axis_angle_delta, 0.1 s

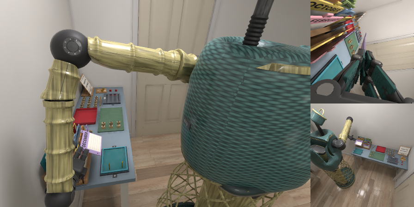R 612 -156 1002, -12 -98 -15, -50 -7 86, 3. Base. Camera 441 429 1596, -23 -84 -50, -97 21 8

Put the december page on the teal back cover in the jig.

position: -3.0 -0.5 -2.6; rotation: 0.02 1.00 0.07 15.6; gripper: 0.0
base: 0.0 0.0 0.0
